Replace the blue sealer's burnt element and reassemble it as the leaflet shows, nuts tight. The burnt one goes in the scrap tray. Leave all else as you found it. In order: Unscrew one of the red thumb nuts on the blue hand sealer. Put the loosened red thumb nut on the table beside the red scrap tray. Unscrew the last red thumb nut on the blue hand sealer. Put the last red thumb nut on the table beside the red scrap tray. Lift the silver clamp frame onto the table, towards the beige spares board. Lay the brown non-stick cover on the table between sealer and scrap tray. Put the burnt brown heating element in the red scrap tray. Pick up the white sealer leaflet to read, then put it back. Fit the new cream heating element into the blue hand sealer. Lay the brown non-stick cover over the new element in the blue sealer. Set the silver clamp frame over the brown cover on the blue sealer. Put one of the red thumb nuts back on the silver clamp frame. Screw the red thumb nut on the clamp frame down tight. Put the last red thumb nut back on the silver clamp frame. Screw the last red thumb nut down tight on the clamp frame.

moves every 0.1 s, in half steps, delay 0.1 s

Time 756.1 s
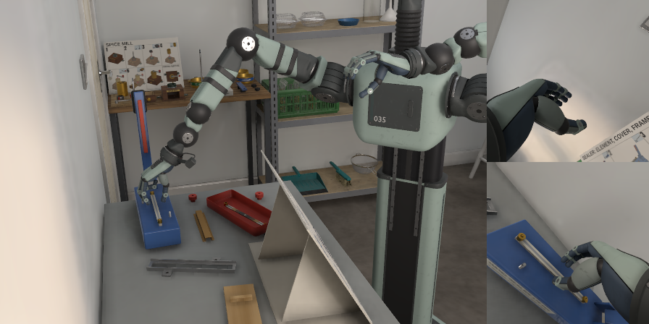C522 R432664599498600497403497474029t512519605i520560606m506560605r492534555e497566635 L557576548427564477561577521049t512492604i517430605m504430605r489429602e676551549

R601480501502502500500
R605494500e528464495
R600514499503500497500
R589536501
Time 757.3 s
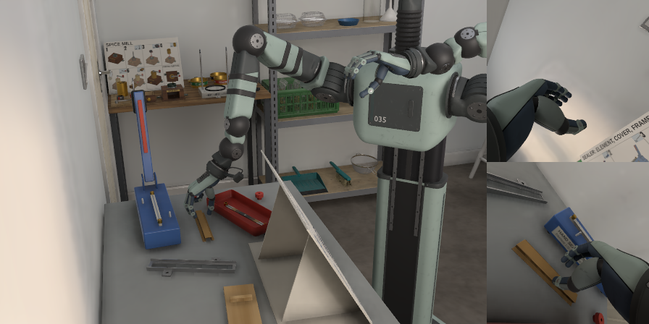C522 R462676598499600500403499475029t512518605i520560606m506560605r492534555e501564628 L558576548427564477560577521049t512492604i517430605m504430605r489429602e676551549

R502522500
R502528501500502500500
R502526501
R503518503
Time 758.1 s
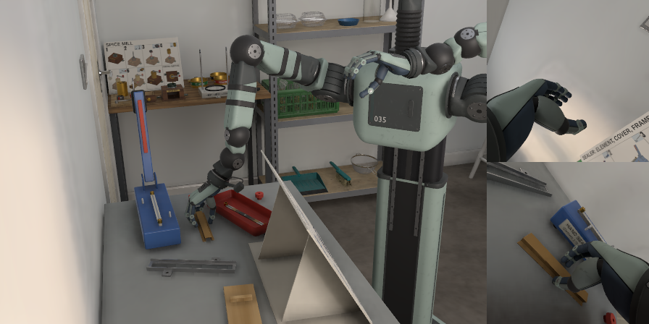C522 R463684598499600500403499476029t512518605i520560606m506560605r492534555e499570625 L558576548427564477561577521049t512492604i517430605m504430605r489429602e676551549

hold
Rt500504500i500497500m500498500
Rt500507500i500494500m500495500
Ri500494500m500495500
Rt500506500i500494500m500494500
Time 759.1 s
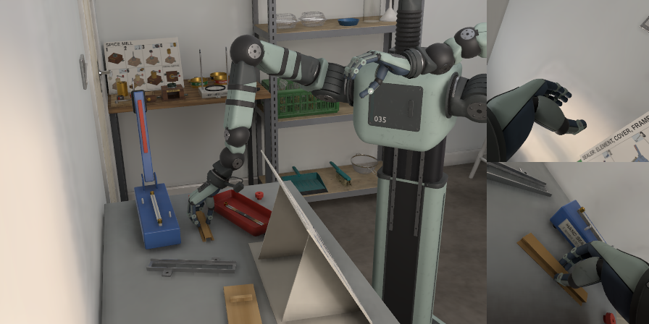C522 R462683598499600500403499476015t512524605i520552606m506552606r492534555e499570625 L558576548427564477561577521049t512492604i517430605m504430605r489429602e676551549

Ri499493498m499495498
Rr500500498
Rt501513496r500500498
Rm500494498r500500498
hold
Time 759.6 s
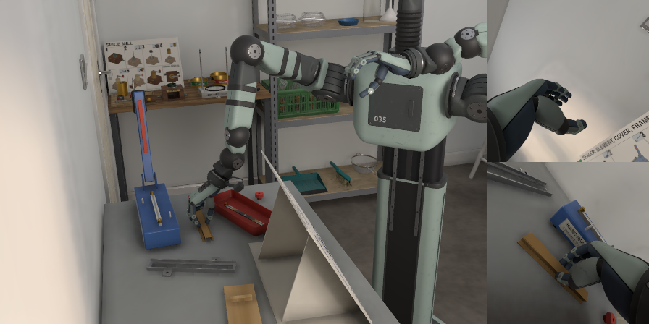C522 R463683598499600500403499476013t512527604i520553606m505553605r492534551e499570625 L558576548427564477560577521049t512492604i517430605m504430605r489429602e676551549

Rr500500498
hold
hold
Rr500501498
R500500502
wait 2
R500496502r500501499
R500494502
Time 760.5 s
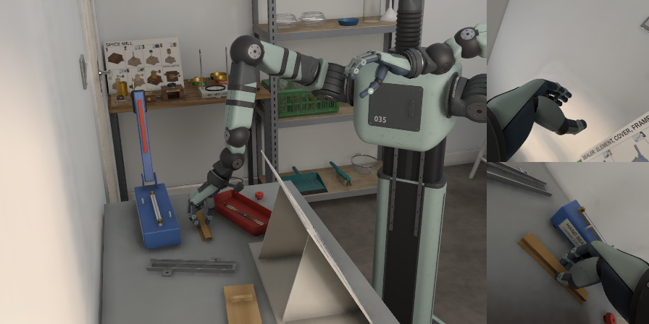C522 R462684598499600500403499476013t512527605i520553606m505553605r492535548e499570625 L558576548427564477560577521049t512492604i517430605m504430605r489429602e676551549

R502490500
R502486501t501510497m500495498
R502484501t501504499i500498499m500499499r500500501
R502482500t501505499m500498499
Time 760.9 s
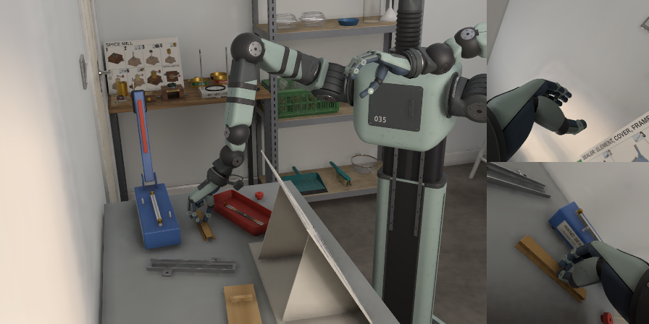C522 R462681598499600500403499476005t512532603i519548605m505551605r492536547e500569625 L558576548427564477560577521049t512492604i517430605m504430605r489429602e676551549

R502478500t501506498i500498499m500497499
R502478501t501507497
R502484501t501508497i499497499
Rm499496498r500500499
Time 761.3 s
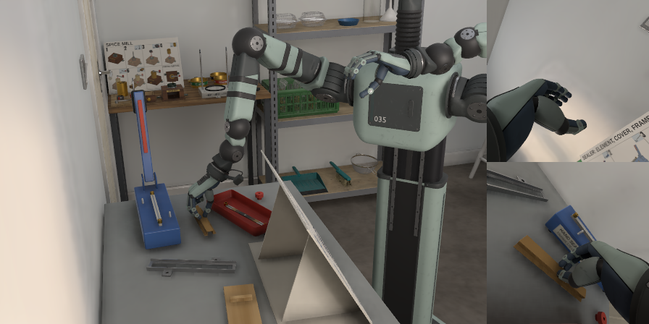C522 R462677598499600500403499476005t512532603i520548604m506551605r492536548e501565627 L558576548427564477560577521049t512492604i517430605m504430605r489429602e676551549

hold
hold
R498458500500502500500
R490420500499504502500
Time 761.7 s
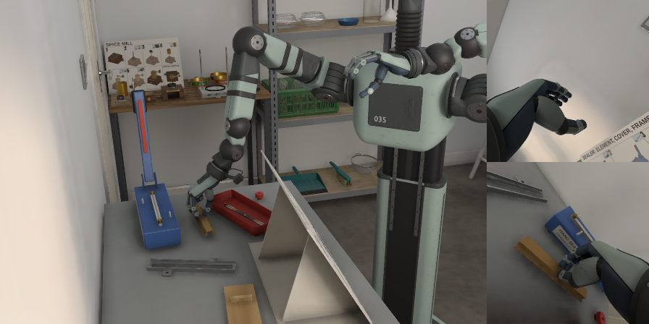C522 R462677598499600500403499476004t512533603i519548604m505551605r492536547e501565627 L557576548427564477561577521049t512492604i517430605m504430605r489429602e676551549

R464416503499504502500t501504499
R433442504500506502500m500499500
R427470503t499494503i501502501m501501502r500498509
R457490502t499496503i501500501m501499502
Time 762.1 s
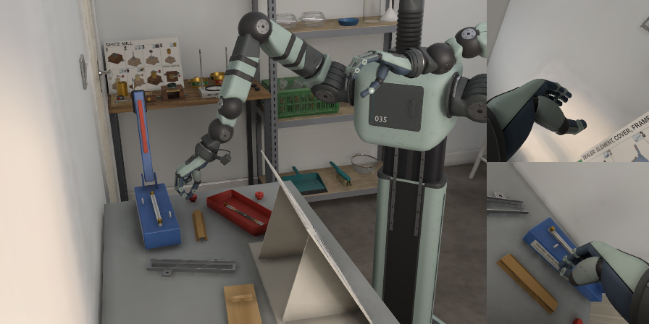C522 R453661599498600500402498480000t513538602i519546604m505547603r492536547e504556633 L558576548427564477560577521049t512492604i517430605m504430605r489429602e676551549

Rt500498502i501499501m500498501
Rt500502501i500497501m500496501r500500502
Rt500503500i500496500m500495500
R509506502t500495500i500502500m500503500
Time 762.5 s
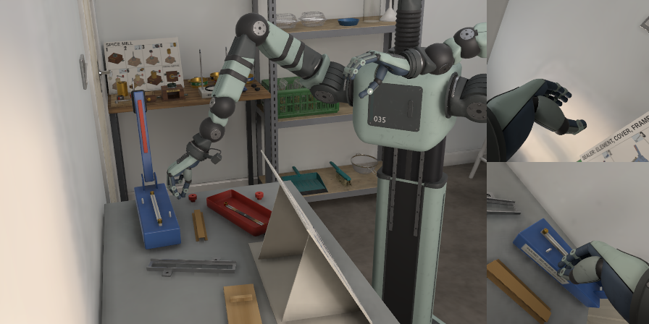C522 R449661599498600500402498480000t512535605i520546606m505545606r492534556e504557634 L557576548427564477561577521049t512492604i517430605m504430605r489429602e676551549

R525536502500502500500t500491500i500507500m500508500
R542562502500506498500t500488500i500511500m500511500 L500500500
R550572502500506498500t500488500i500512500m500511500
R548562503500506498500t500491500i500509500m500509500
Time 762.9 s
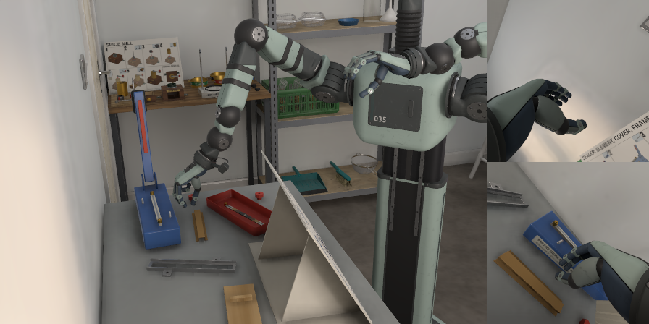C522 R455670599499600500402499482015t512526605i520553605m505553605r492534556e502560631 L557576548427564477561577521049t512492604i517430605m504430605r489429602e676551549

R532536503m500505500
hold
hold
hold
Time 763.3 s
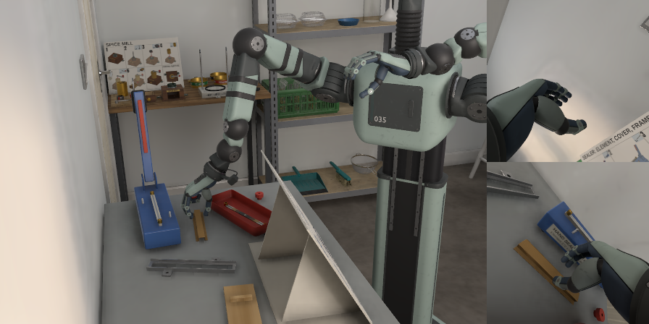C522 R460677599499600500401499484028t512519605i520560605m505560605r492534556e501565626 L558576548427564477561577521049t512492604i517430605m504430605r489429602e676551549

R498510500
R496524501
R499528502
R500524502
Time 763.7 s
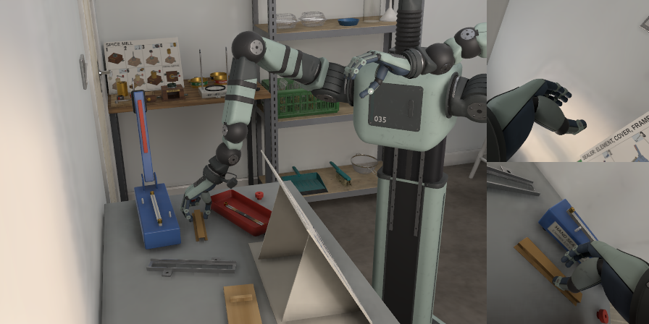C522 R459680599500600500401499484029t512519605i520560605m505560605r492534556e500567625 L558576548427564477561577521049t512492604i517430605m504430605r489429602e676551549

R502518501
R502512501
hold
hold
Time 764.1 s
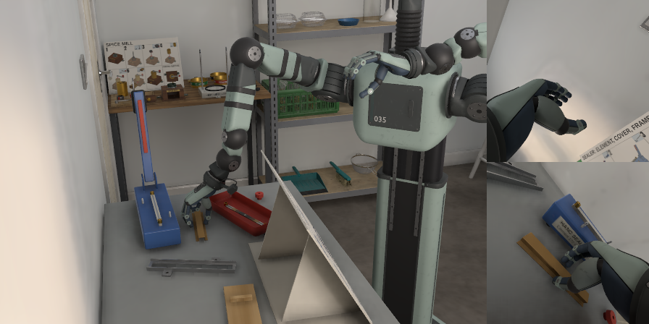C522 R459684599500600500401499484029t512519605i520560605m505560605r492534556e499571623 L558576548427564477561577521049t512492604i517430605m504430605r489429602e676551549

hold
hold
R502500500502500501500
hold
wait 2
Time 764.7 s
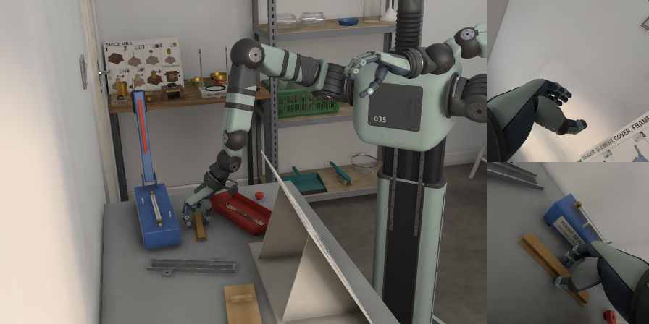C522 R459684599499600501401499484029t512519605i520560605m505560605r492534556e499572622 L558576548427564477561577521049t512492604i517430605m504430605r489429602e676551549

hold
Rt500504500i500496500m500496500
Rt500506500i500495500m500495500
Rt500506500i500495500m500495500
Rt500505500i500495500m500495500
Rt500499500i500495500m500499500
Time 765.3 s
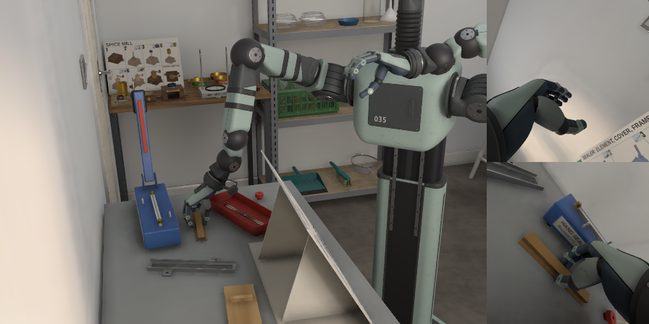C522 R459684599499600501401499484020t512523605i520555605m505556606r492534556e499572623 L558576548427564477561577521049t512492604i517430605m504430605r489429602e676551549

Ri500495500
Rt501505499i500498500m500497499
Rt501510497i499497498m500495498r500500498
Rt501515497i499495498m500494498
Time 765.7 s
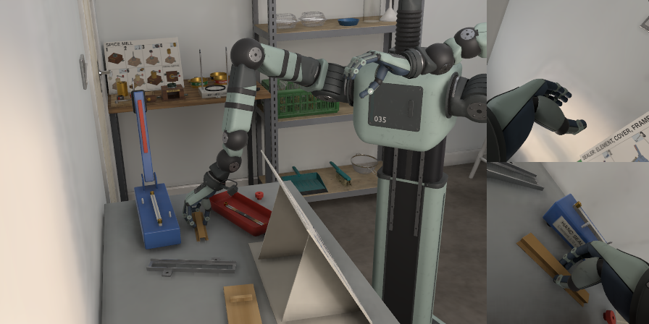C522 R459684599499600501401499484019t512522605i520552606m505554606r492534556e499572623 L558576548427564477561577521049t512492604i517430605m504430605r489429602e676551549

Rt501515496r500500497
Ri499497499m499493497
Rm499492497r500500498
Rt501512497r500500498
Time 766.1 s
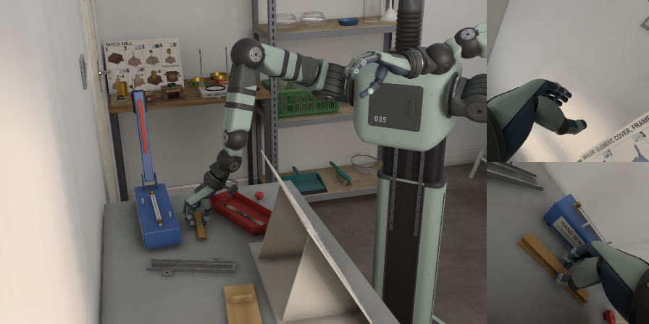C522 R460684599499600501401499484016t512525605i519551605m505555606r492534552e499571623 L558576548427564477560577521049t512492604i517430605m504430605r489429602e676551549

hold
Rr500500498
R500498502
R500496502r500500498
R502492501t502512496i500494498m500495498r500501498
R502486501
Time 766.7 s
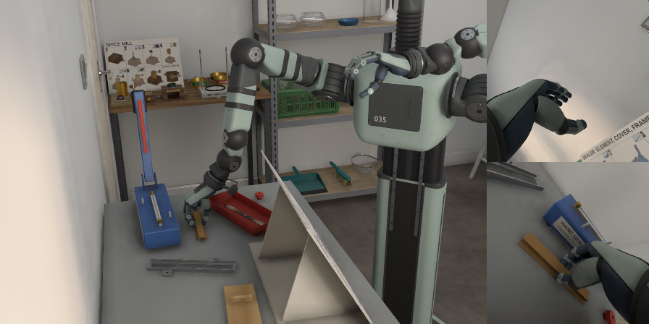C522 R459684599499600501401499484014t512526605i519552605m505552605r492534549e499571623 L558576548427564477561577521049t512492604i517430605m504430605r489429602e676551549

R502482500
R502480500
R502480501r500501499
R500478502
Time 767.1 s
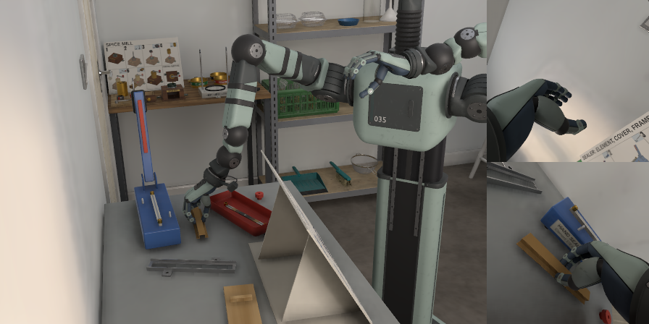C522 R460681599499600501401499484014t512526604i520552605m505552605r492535548e500569624 L558576548427564477560577521049t512492604i517430605m504430605r489429602e676551549

R500482502
R502490501
hold
hold
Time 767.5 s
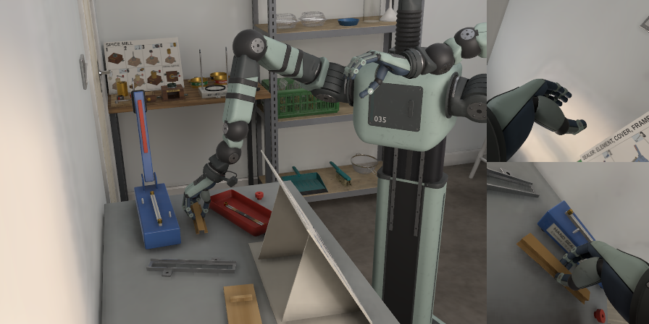C522 R460678599499600501401499484014t512526604i520552605m505552605r492536547e501566625 L558576548427564477560577521049t512492604i517430605m504430605r489429602e676551549

hold
R500458500500498500500
R492422500498496500500
R467420502498496500500
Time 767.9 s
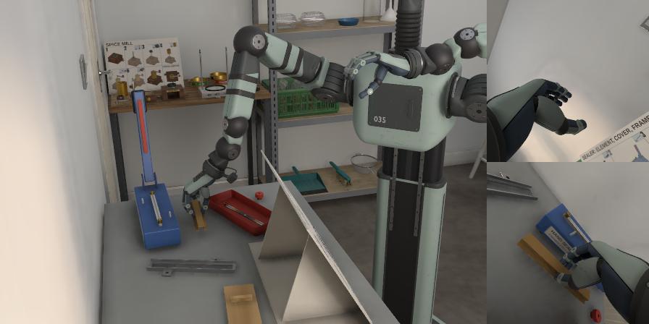C522 R459673598499600501401499483014t512526604i520552605m505552605r492536547e502564626 L557576547427564477561577521049t512492604i517430605m504430605r489429602e676551549

R439444504500496498500
R416468502498496499500
R405486500498494500500
R402498501
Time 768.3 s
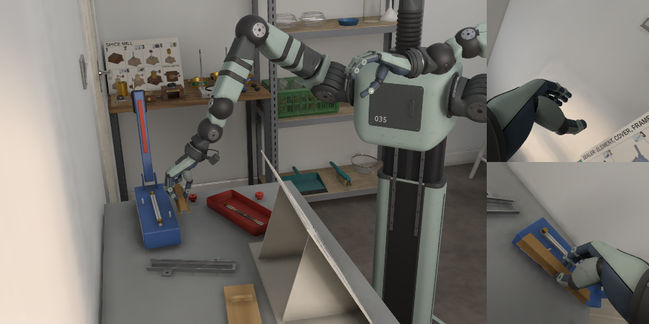C522 R445662599499600499402499481014t512526604i520552605m505552605r492536547e503558634 L558576548427564477560577521049t512492604i517430605m504430605r489429602e676551549

R410500501500496500500
R445508503
R484516504
R502512501499500502500
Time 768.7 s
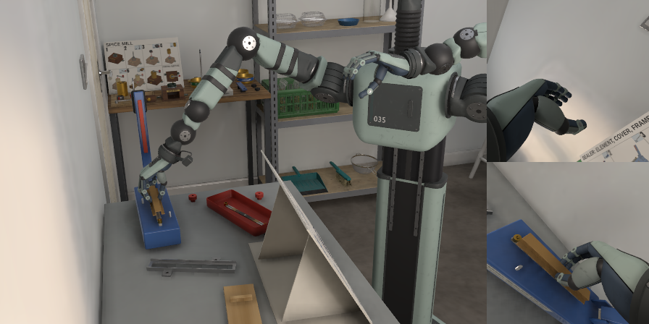C522 R430664599500600499402500478014t512526604i520552605m505552605r492536547e497566634 L557576548427564477561577521049t512492604i517430605m504430605r489429602e676551549

hold
hold
hold
R502500501
R502502501
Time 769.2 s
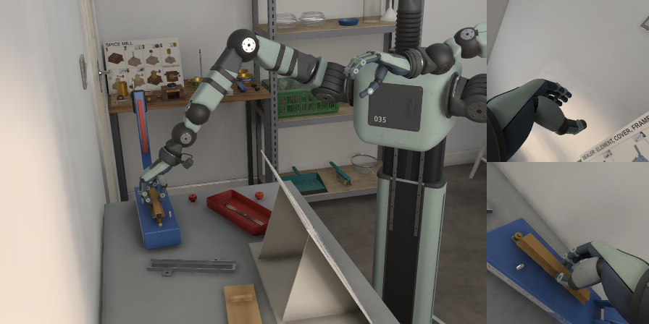C522 R430665599499600499402499478014t512526604i520552605m505552605r492536547e497567634 L557576548427564477561577521049t512492604i517430605m504430605r489429602e676551549

R504506501498500500500
R504508501
R502510501
R500510500
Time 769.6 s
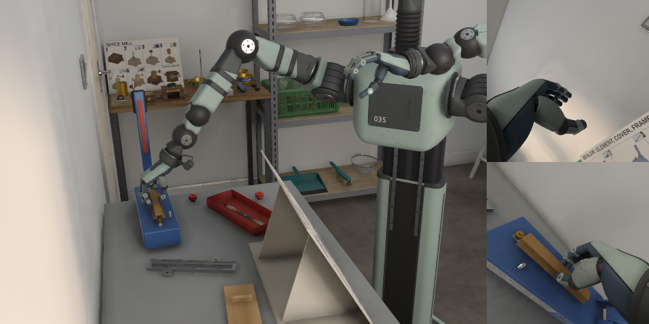C522 R430666599499600498402499478014t512526604i520552605m505552605r492536547e496568634 L557576548427564477561577521049t512492604i517430605m504430605r489429602e676551549

hold
hold
hold
hold
hold
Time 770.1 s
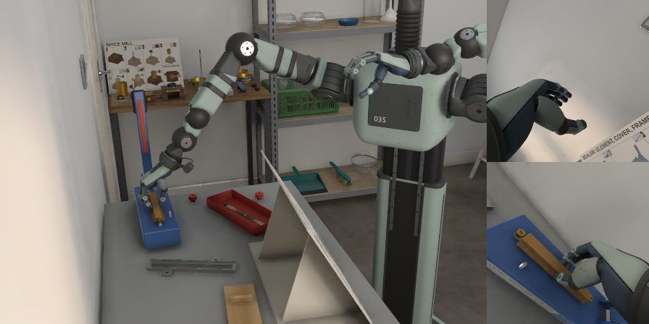C522 R430668599499600498402499478014t512526604i520552605m505552605r492536547e496569634 L557576548427564477561577521049t512492604i517430605m504430605r489429602e676551549

R504496501
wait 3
R502500501
R502504501t502512497m500496499r500501500
R502506501
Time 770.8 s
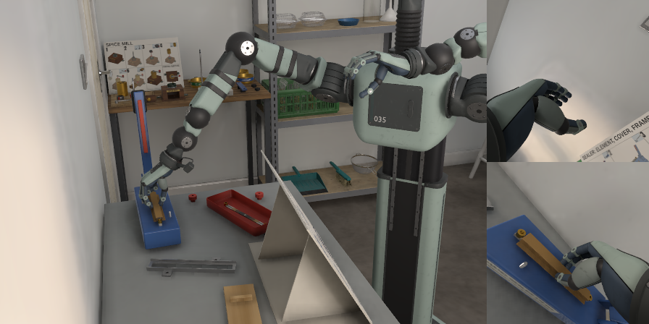C522 R430668599499600498402499478014t512526604i520552605m505552605r492536547e496569634 L557576548427564477561577521049t512492604i517430605m504430605r489429602e676551549

R502506500
hold
hold
R502498501
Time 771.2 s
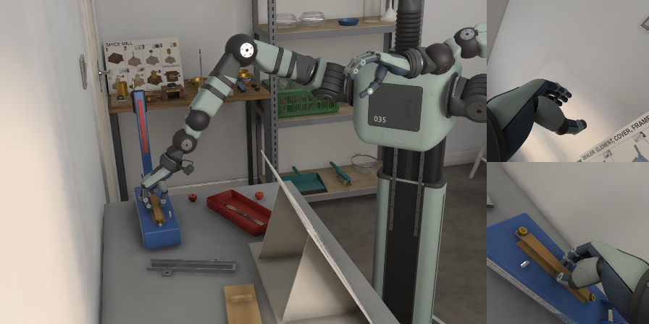C522 R430670599499600498402499478014t513526604i520552605m506553605r492537547e495570633 L557576548427564477561577521049t512492604i517430605m504430605r489429602e676551549

hold
Rt501509498i499495499m500497499
Rt500503500i500498500m500499500
Rt500499500i500501500m500501500
hold
Rm500501500
Rt500499500i500501500m500501500
Rt500497500i500503500m500504500
Rt500493500i500507500m500508500r500499502
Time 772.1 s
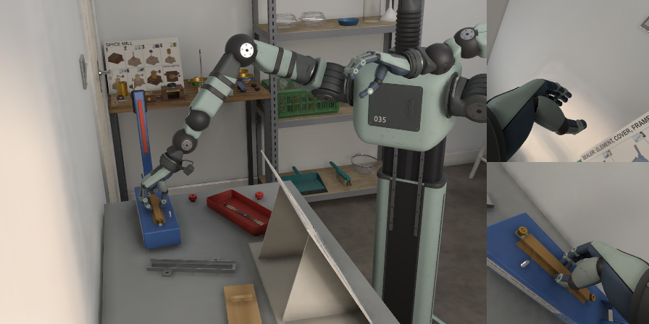C522 R430670599499600498402499478018t512524605i520554605m506555605r492537547e495570633 L557576548427564477561577521049t512492604i517430605m504430605r489429602e676551549

Rt500491500i500510500m500510500r500498505
Rt500490500i500511500m500510500r500498506
Rt500490500i500511500m500510500r500499505
Rt500491500i499509500m500508500r500499503
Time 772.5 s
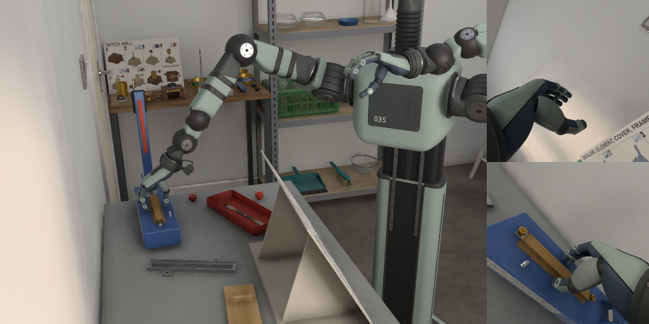C522 R430670599499600498402499478040t512514605i520565605m506566606r492534552e495570633 L557576548427564477561577521049t512492604i517430605m504430605r489429602e676551549

Rr500500502
hold
R502496501i500501500r500500501
R502490501
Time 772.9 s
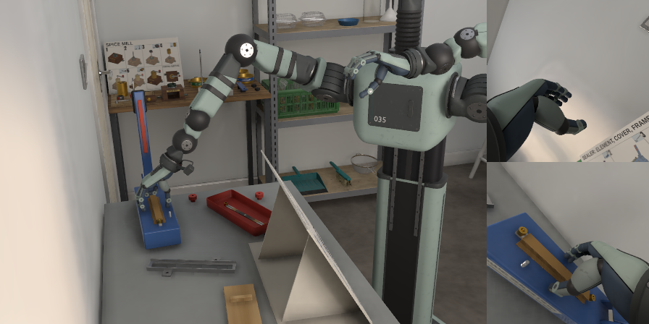C522 R430670599499600498402499478053t512507605i520572605m506572605r492534555e495570633 L557576548427564477561577521049t512492604i517430605m504430605r489429602e676551549

R502482501
R504472501
R507464494500496500500
R521466466500480500500
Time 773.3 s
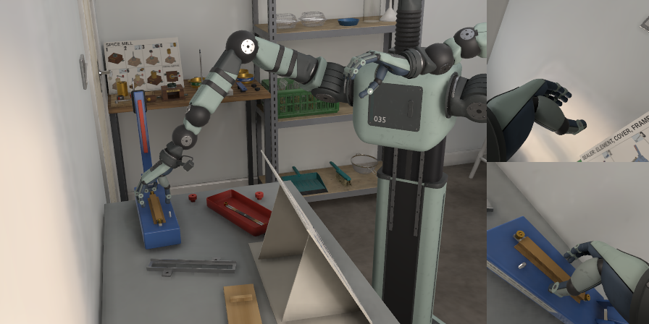C522 R431666599499600498403499478054t512506605i520573605m506572605r492534555e496568634 L557576548427564477561577521049t512492604i517430605m504430605r489429602e676551549

R538474433502464500500
R548484417502456501500
R549492412500454502500
R551496414500454500500
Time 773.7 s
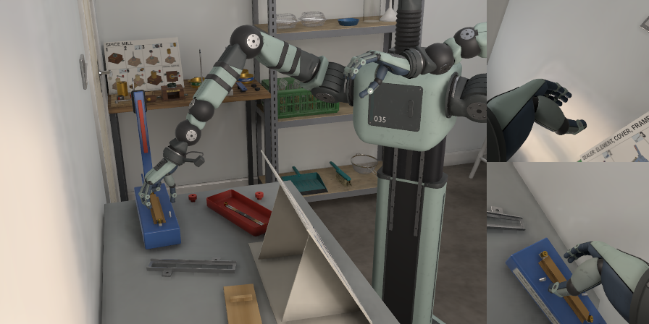C522 R438661585499600499411499454054t512506605i520573605m506572605r492534555e499564631 L557576548427564477561577521049t512492604i517430605m504430605r489429602e676551549

R549496414500454500500
R549496414500454500500
R550498416500454500500
R549498414500452500500
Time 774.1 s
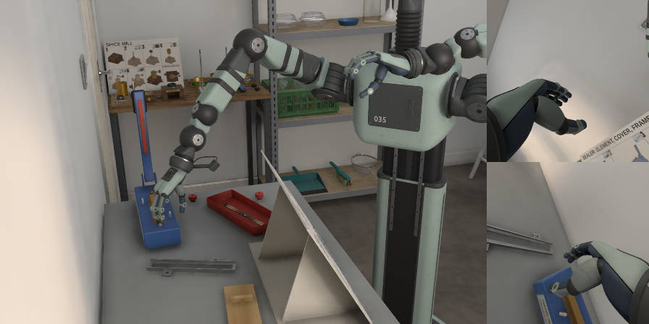C522 R448661567500600500432499427054t512506605i520573605m506572605r492534555e501566625 L557576548427564477561577521049t512492604i517430605m504430605r489429602e676551549

R548502417500452500500
R545518421500448500500
R539538433500444500500
R525566459500446500500
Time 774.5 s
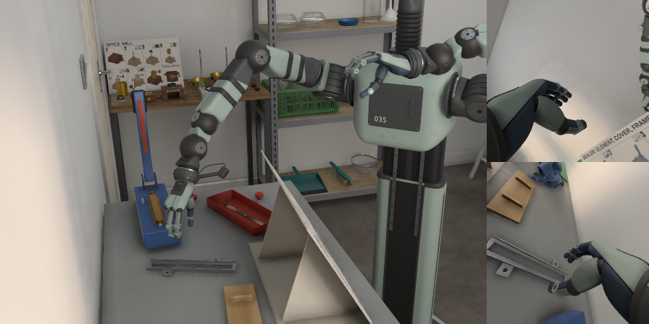C522 R457664549500600500463500407054t512506605i520573605m506572605r492534555e502572617 L558576548427564477560577521049t512492604i517430605m504430605r489429602e676551549

R510580483500452500500
R502556500498472500500
R503520503498490500500
hold
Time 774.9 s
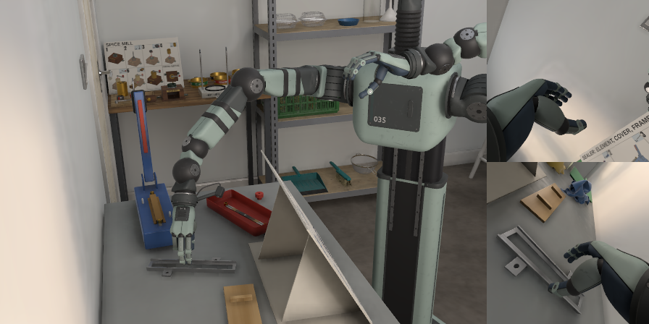C522 R459677545500600500491500400054t512506605i520573605m506573605r492534555e499589613 L557576548427564477561577521049t512492604i517430605m504430605r489429602e676551549

hold
R504508501
R506522499500502500500
R506530501
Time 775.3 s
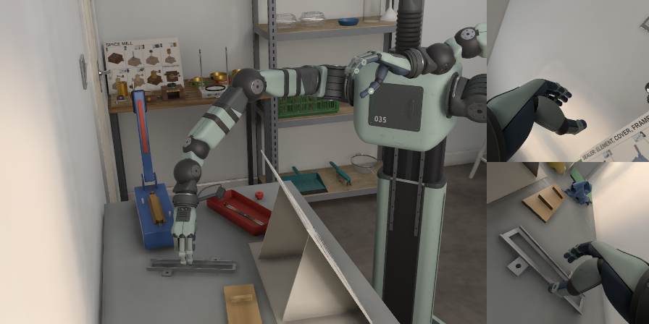C522 R460678545500600500491500400054t512506605i520573605m506573605r492534555e499590613 L558576548427564477560577521049t512492604i517430605m504430605r489429602e676551549

R502526501
R502516501
R502510501
R502504501
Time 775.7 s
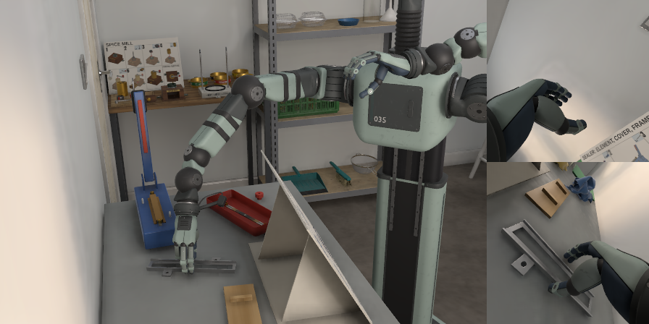C522 R460683545500600500490500401054t512506605i520573605m506573605r492534555e499594612 L557576548427564477561577521049t512492604i517430605m504430605r489429602e676551549

hold
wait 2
R500500502
hold
hold
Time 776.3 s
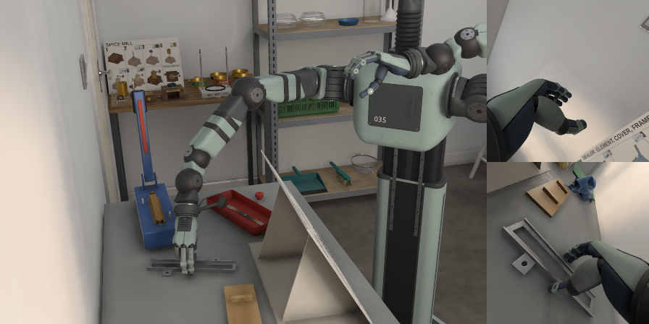C522 R460684545500600500490500400054t512506605i520573605m506573605r492534555e499595612 L558576548427564477560577521049t512492604i517430605m504430605r489429602e676551549

hold
Rt500502500i500497500m499496500
Rt500503500i500495500m499495500
Rm500495500
Rt500503500i500495500m500495500
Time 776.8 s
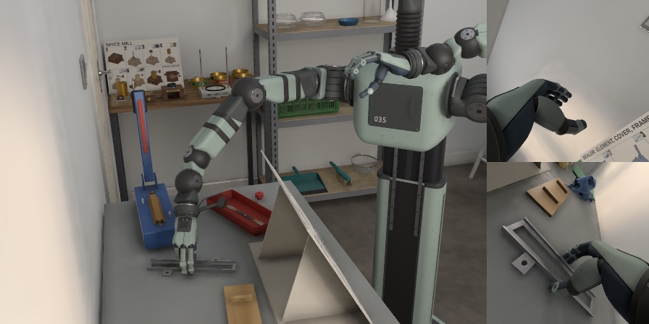C522 R460684545500600500490500400050t512508605i520570605m505569606r492534555e499595612 L558576548427564477561577521049t512492604i517430605m504430605r489429602e676551549

Rt500503500i500495500m500495500
Rt500503500i500495500m500495500
Rt500503500i500495500m500494500
Rt500504500i500495500m500494500
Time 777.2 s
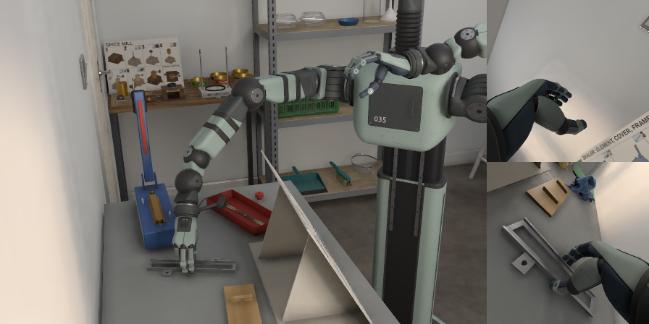C522 R460684545500600500490500400040t512511605i520564605m505563606r492534555e499595612 L558576548427564477561577521049t512492604i517430605m504430605r489429602e676551549

Rt500499500i500495500m500500499
Rt500503499i500499499m500498499
Rt501509499i500498500m500496499r500500499
Rt501515498i500496499m500494498r500500497
Rt501515498i499494499m500493498
